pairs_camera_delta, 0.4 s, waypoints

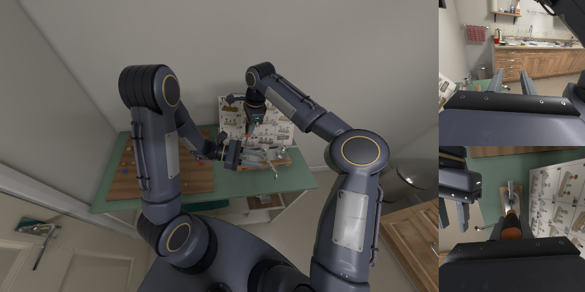R 124 -73 645, 0 62 78, -11 -78 62, 29. L 146 50 578, 98 19 -9, -21 77 -60, 36. Base. Head 25 52. Camera 1584, 0 -62 -79

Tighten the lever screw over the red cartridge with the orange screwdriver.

R: position x=-2 y=+1 z=+1 rotation rx=-0.1 ry=-27.4 rz=-34.0 grip=-28 | L: position x=+0 y=+0 z=+0 rotation rx=+0.0 ry=+0.1 rz=-0.1 | base forward=+0 left=+0 turn_left=+0.0
